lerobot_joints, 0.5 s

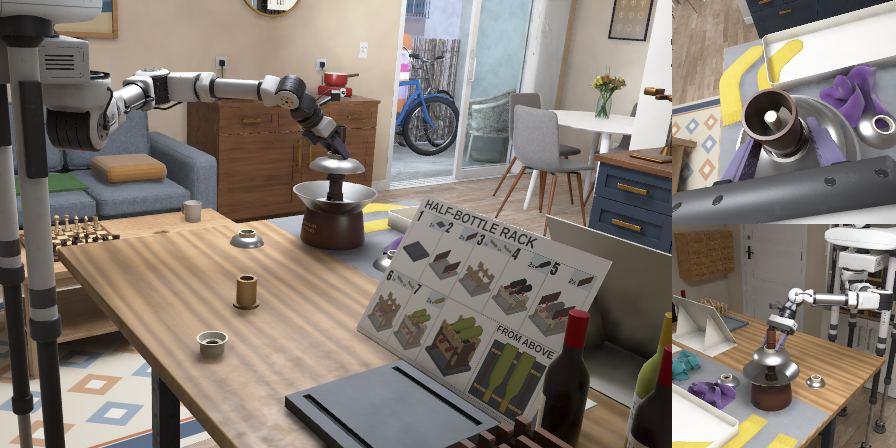R joints -49 97 86 101 120 66 -60, 905 -14 250, 71 0 -71, 1 -100 0, 55. Torso joints 664. Base. Camera -160 -1459 598, 57 77 -29, 81 -58 7
{"j1.pos": -49.5, "j2.pos": 96.9, "j3.pos": 86.3, "j4.pos": 101.2, "j5.pos": 120.0, "j6.pos": 66.1, "j7.pos": -60.0, "grip.pos": 50, "t1.pos": 664.2, "forward.pos": 0.0, "left.pos": 0.0, "turn_left.pos": 0.0}

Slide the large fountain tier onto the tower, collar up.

{"j1.pos": -49.4, "j2.pos": 96.1, "j3.pos": 87.2, "j4.pos": 101.6, "j5.pos": 121.3, "j6.pos": 65.7, "j7.pos": -60.7, "grip.pos": 39, "t1.pos": 664.3, "forward.pos": 0.0, "left.pos": 0.0, "turn_left.pos": 0.0}
